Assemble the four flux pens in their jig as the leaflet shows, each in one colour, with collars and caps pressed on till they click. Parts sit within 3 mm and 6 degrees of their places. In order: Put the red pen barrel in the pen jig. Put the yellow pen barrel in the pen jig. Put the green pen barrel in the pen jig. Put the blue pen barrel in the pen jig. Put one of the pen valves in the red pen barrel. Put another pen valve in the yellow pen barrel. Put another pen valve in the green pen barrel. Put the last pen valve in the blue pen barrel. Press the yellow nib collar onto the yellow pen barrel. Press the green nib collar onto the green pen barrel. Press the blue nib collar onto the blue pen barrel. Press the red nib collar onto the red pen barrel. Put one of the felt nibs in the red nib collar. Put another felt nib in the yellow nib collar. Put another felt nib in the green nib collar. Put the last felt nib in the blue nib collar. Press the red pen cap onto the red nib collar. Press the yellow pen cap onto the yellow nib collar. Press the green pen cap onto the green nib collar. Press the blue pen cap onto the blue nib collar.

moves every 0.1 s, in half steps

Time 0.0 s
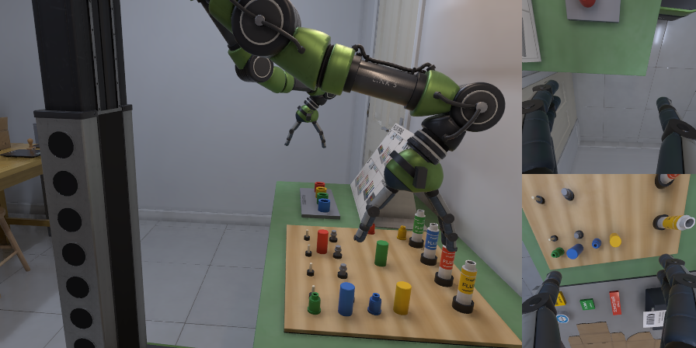C515 R562567392500600500599500488126t500425646i512574647m488574647e500481408 L545567614500600500401500513126t500575645i512426647m488426647e492495565

R496498500t500501500i500499500m500499500 L497498498
R497496498500510500500t500509500i500491500m500491500
R498494499500524500500t500512500i500488500m500488500
R499494497500546500500t500511500i500489500m500489500
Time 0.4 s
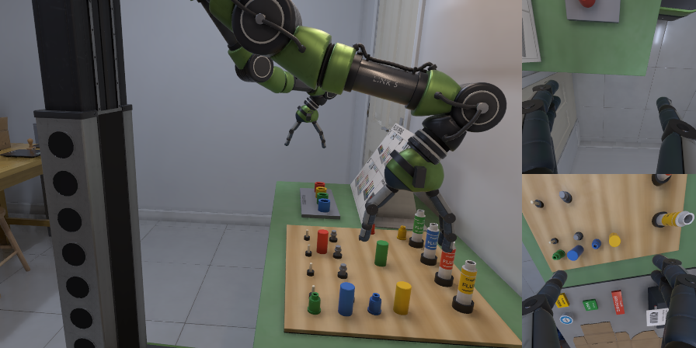C515 R562567392500600500598500480112t500435646i512564647m488564647e500481407 L545568614500600500401500513126t500575645i512426647m488426647e492495565

R497494498500568500500t500510499i500490499m500490499
R494496499500586500500t500511500i500489500m500489500
R491496499501600498500t500511500i500489500m500489500
R493496500501610498500t500512500i500488500m500488500
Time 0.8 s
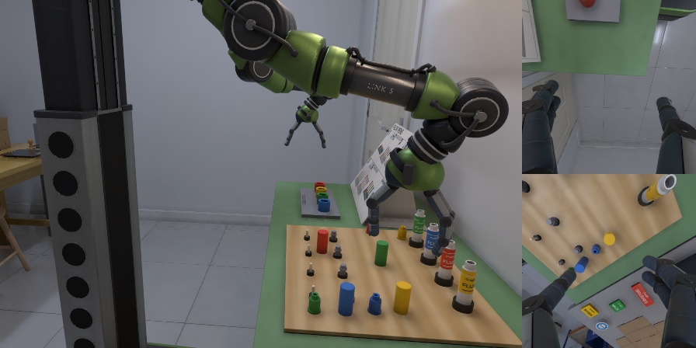C515 R562567392500600499577500437087t500447646i512551647m488551647e497483404 L545568614500600500401500513126t500575645i512426647m488426647e492495565

R494496499501614498500t500511500i500489500m500489500
R494496499502616501500t500511500i500489500m500489500
R494498499502616501500t500511500i500488500m500488500
R496498500503616499500t500512500i500488500m500488500
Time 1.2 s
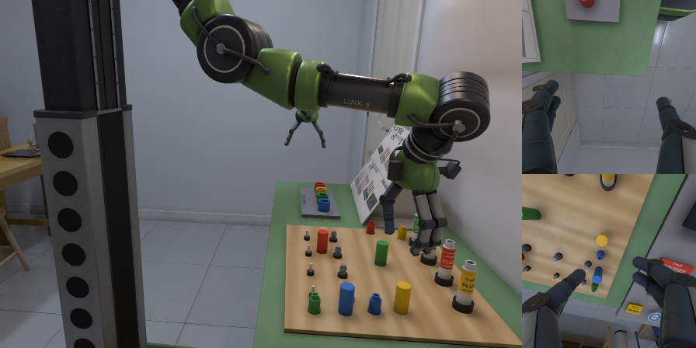C515 R562567391499600499523499403060t500461646i512538647m488538647e487492403 L545568614500600500401500513126t500575645i512426647m488426647e492495565

R496498500503616499500t500512500i500488500m500488500
R495498501501616498500t500512500i500488500m500488500
R495498501501616498500t500504499i500497499m500497499
R495498501501602498500t500512497i500490498m500490498
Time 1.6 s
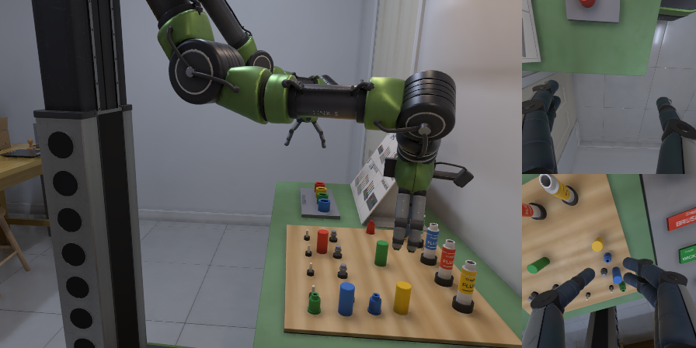C515 R561567391499600499459499409038t500472645i512527646m488527646e476501406 L545568614500600500401500513126t500575645i512426647m488426647e492495565

R497498501501582498500t500502499i500498499m500498499
R497498501501554498500t500511497i500491498m500491498
Rt500499501i500499501m500499501
R498500499t500506499i500496499m500496499
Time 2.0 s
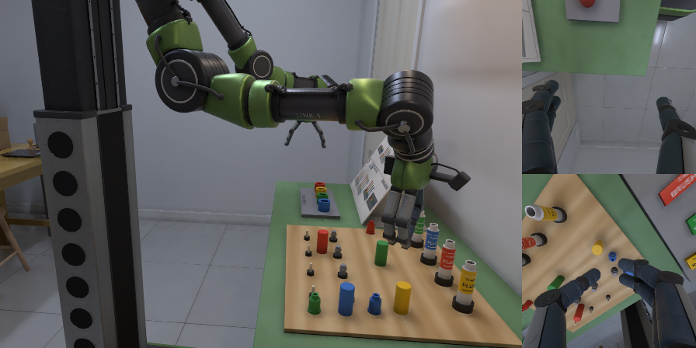C515 R561567392500600500434500425025t500479644i512521646m488521646e469505409 L545568614500600500401500513126t500575645i512426647m488426647e492495565

Rt500497502i500502501m500502501
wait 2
Rt500498501i500501501m500501501
hold
R497498498t500499500
R495498497
hold
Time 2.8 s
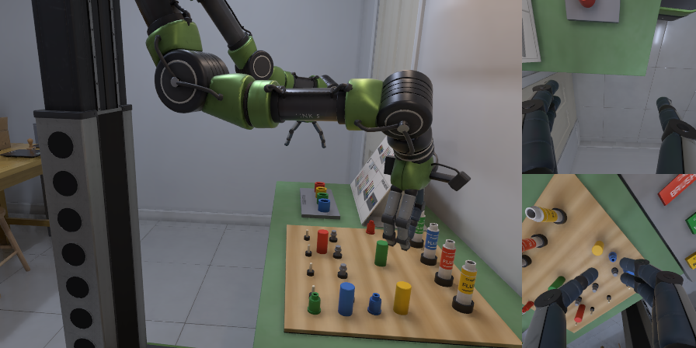C515 R561566392500600500434500425029t500477646i512523647m488523647e469505409 L545568614500600500401500513126t500575645i512426647m488426647e492495565

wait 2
R497498498
hold
R496498495500502500500 B500500502
R493498491 B500501503
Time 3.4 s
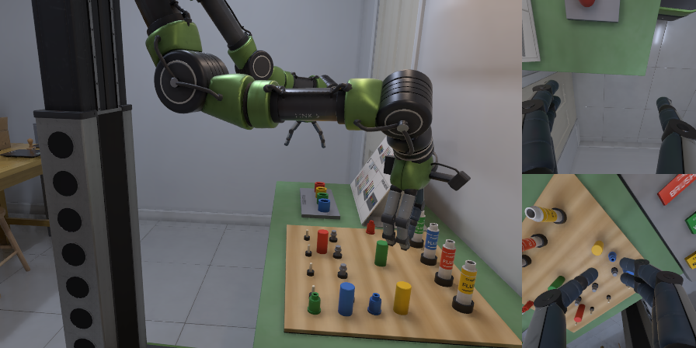C515 R561566392500600500434500425029t500476645i512523647m488523647e469505409 L545568615500600500401500512126t500575645i512426647m488426647e492495565

R493498489 B500501504
R490500485500502500500 B500501504
R488500484500504500500 B499501506
R487500479 B499501507
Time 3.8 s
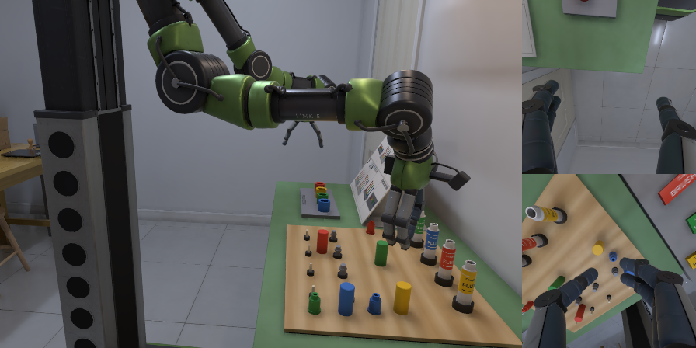C515 R561566392500600500434500425029t500476645i512523647m488523647e469505410 L543568617500600500401500511126t500575645i512426647m488426647e490495567

R485498475500504500500 B500501508
R484498472500504500500 B500501508
R483500469500506500500 B499502509
R481500468500506500500 B499502511
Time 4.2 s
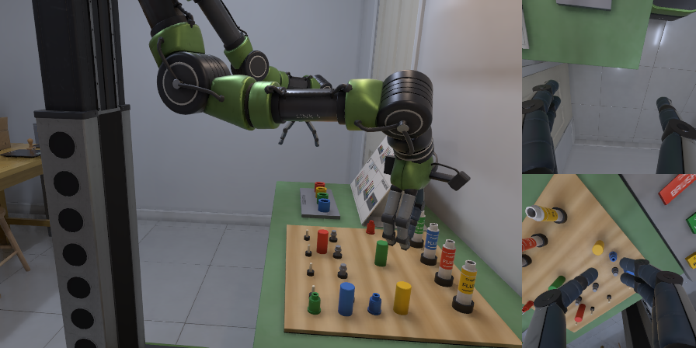C515 R561567392500600500434500425029t500476645i512523647m488523647e469505411 L539568621500600500400500508126t500575645i512426647m488426647e488495569

R479498465500506500500 B500502512
R477496461500506500500 B499502513
R477498456500506500500 L498498499 B499502513
R473498454500508500500 B499502514
